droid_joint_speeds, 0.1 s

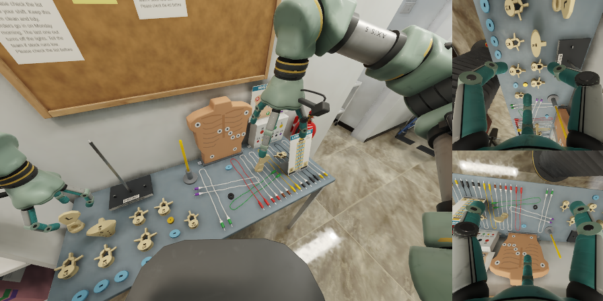R joints 110 32 -79 105 -117 134 118, 432 -133 1220, 0 0 -100, 0 100 0, 142, tips 0 -82 147, 71 41 147, -71 41 147. L joints 85 90 -79 125 -126 117 47, 314 449 1046, -1 0 -100, 62 78 0, 75, tips 0 46 146, 40 -23 146, -39 -23 146. Torso joints 430. Base. Camera 108 0 1470, 72 -1 -69, -2 -100 0

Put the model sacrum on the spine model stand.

[0.00, 0.00, 0.00, 0.00, 0.00, 0.00, 0.00, 0.00, 0.000, 0.000, 0.000, 0.000, 0.000, 0.000, 0.000, 0.000, 0.000, -0.30, 0.02, -0.19, -0.16, 0.00, -0.60, 1.62, 0.47, 0.000, 0.000, 0.000, 0.000, 0.000, 0.000, 0.000, 0.000, 0.000, 0.000, 0.000, 0.000, 0.00]
